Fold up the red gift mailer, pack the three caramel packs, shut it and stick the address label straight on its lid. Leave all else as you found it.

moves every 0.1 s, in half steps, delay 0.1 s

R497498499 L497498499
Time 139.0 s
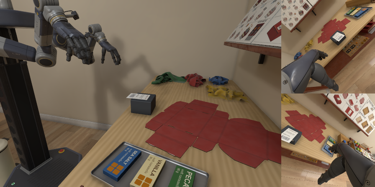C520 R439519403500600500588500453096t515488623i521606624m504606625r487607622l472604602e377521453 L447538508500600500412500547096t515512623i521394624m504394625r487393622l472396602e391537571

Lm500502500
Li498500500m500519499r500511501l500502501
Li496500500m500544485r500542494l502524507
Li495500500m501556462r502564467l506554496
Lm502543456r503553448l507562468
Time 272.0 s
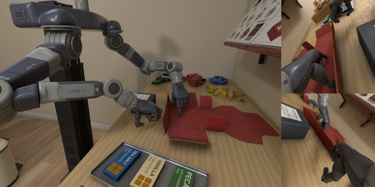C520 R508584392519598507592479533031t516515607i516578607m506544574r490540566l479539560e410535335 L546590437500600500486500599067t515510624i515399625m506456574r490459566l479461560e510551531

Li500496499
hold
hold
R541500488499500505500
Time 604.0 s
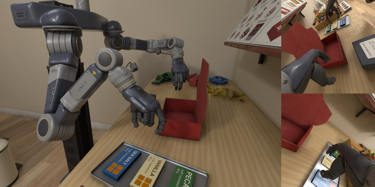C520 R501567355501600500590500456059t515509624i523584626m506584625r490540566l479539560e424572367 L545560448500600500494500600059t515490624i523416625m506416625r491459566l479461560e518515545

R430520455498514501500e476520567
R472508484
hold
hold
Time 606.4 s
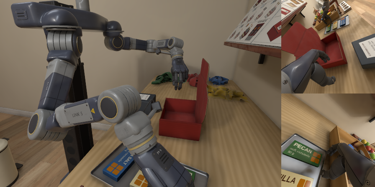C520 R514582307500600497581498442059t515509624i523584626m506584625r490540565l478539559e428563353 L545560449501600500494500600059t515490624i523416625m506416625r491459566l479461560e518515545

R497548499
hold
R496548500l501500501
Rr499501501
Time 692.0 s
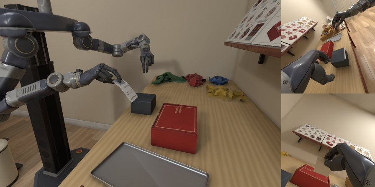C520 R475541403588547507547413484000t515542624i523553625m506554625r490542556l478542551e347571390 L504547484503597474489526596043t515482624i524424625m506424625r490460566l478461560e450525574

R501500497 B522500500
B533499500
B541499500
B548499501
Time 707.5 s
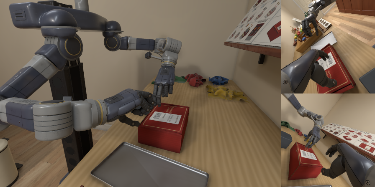C520 R500553353557571542557429542047t515516624i524578626m506578625r490540566l478539560e391550352 L519564405502600506537494593079t515500624i524406625m506406625r490460566l478461560e531513502

L498526501
L498518504e499506498
L499512503
hold
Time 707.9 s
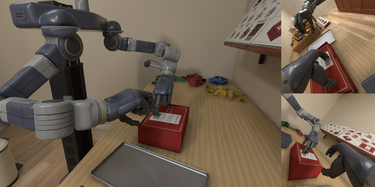C520 R500553353557571542557429542047t515516624i524578626m506578625r490540566l478539560e391550352 L519571403502600505537495593079t515500624i524406625m506407625r490460566l478461560e531517501

L500508504m500498501
hold
Lm500497502
hold
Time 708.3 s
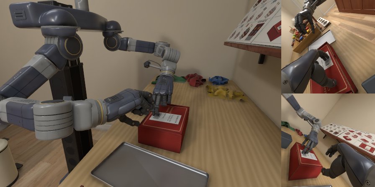C520 R500553353557571542557429542047t515516624i524578626m506578625r490540566l478539560e392550352 L519571403502600504538496593079t515500624i524406625m506407624r490460566l478461560e531517501

Rt500498500i500501500m500501500
R495494499498500504500t500490500i500510500m500510500 L500502504m500496502
R491488492495502507500t500484500i500516500m500516500e499492494 L500492504
R488486488493502508500e499492494 L499478503m500496501
R487484489493500508500e499490491 L497466502m500499500
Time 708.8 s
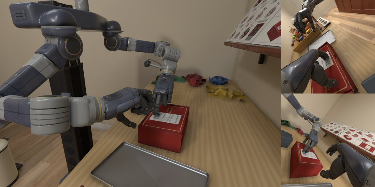C520 R499552352555574540560432543070t515505625i524590626m506590625r490540566l478539560e391549351 L519570403502600505537495593080t515500624i524406625m506404627r490460566l478461560e531517501

R485484490493500508500e501488490 L502444515500500500500m500502499
R486484492493500508500e501488490 L512422532497498499500
R486484492493502508500e501488490 L527426554489488502500
R487484489493502508500e501488490 L538444573482480506500
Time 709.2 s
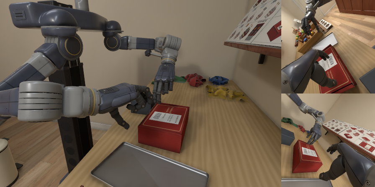C520 R496549349549579536564439547079t515500624i524594626m506594625r490540566l478539560e391547350 L521557407502600503536496593080t515500624i524406625m506406626r490460566l478461560e531510505

R492488493495500507500e504492491 L545460585478474506500
Re504496495 L548472590475472505500
R498498501500500500500 L550476589474472506500
L549476587474472506500e439546602
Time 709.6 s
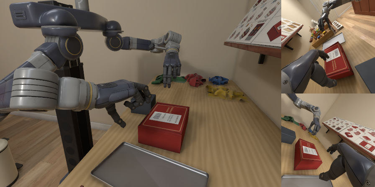C520 R494547347546582534567443548079t515500624i524594626m506594625r490540566l478539560e391545348 L531548426499599485516515598080t515500624i524406625m506406626r490460566l478461560e526514530

L532484563482480506500e455528566
Le484508521
L501500502
L499500498502500499500
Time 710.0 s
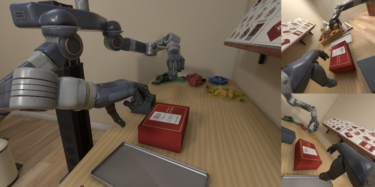C520 R494547347547582533567443548079t515500624i524594626m506594625r490540566l478539560e391545348 L537546436499597474504526596080t515500624i524406625m506406626r490460566l478461560e516520545

hold
hold
hold
hold
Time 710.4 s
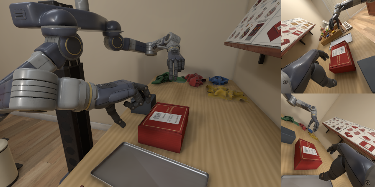C520 R494547347546582534567443548079t515500624i524594626m506594625r490540566l478539560e391545348 L537546435499597475504525597080t515500624i524406625m506406626r490460566l478461560e517520545

hold
hold
hold
hold
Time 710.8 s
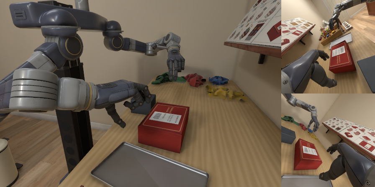C520 R494547347546582534567443548079t515500624i524594626m506594625r490540566l478539560e391545348 L537546435499597475504525597080t515500624i524406625m506406626r490460566l478461560e517520545

hold
hold
hold
hold
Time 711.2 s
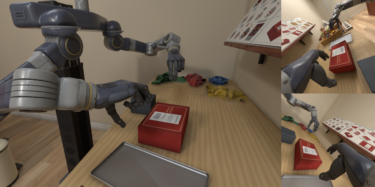C520 R494547347546582534567443548079t515500624i524594626m506594625r490540566l478539560e391545348 L537546435499597475504525597080t515500624i524406625m506406626r490460566l478461560e517520545

done
